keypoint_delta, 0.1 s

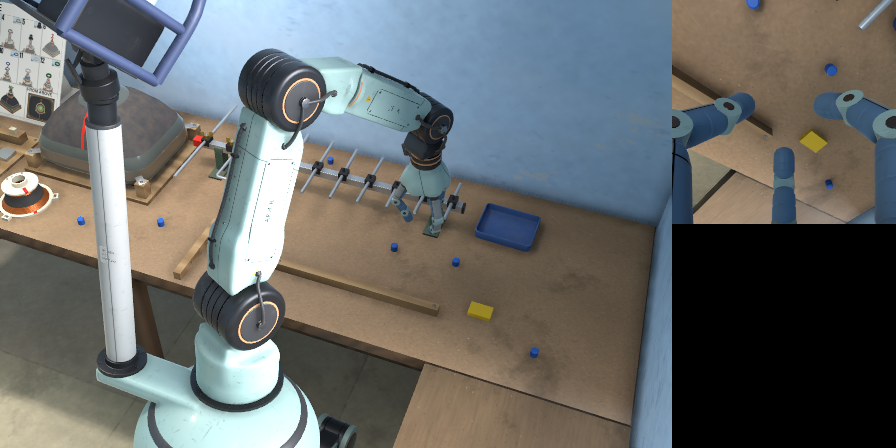R 187 1033 1145, 8 100 4, 98 -7 -18, 50, tips 0 -33 147, 29 17 146, -29 17 147. Base. Camera 1915, 0 68 74, 100 0 0

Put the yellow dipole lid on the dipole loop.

R543500460493500502499502490t500500500i500500500m500499500
